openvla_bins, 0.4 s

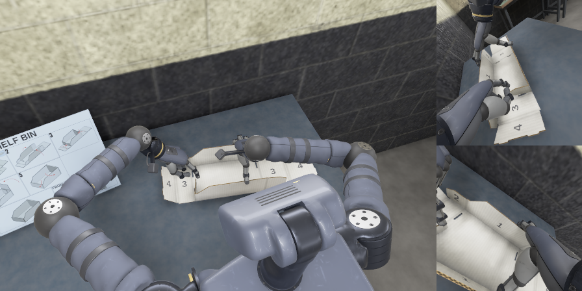R 78 65 1187, 1 67 74, -17 -73 66, 96, tips 15 -37 105, 21 131 107, 4 131 108, -12 131 104, -31 125 83. L -134 105 1159, -5 70 71, -95 20 -26, 0, tips 33 -78 95, 29 -111 121, 5 -41 64, -10 -37 59, -22 -37 55. Camera 1069, 0 -59 -80

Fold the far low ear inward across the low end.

128 128 128 128 128 128 255 128 128 128 128 128 128 128 128 128 128 128 128 128 128 128 86 94 150 147 102 107 0 128 128 128 128 128 129 128 128 128 128 128 128 128 128 128
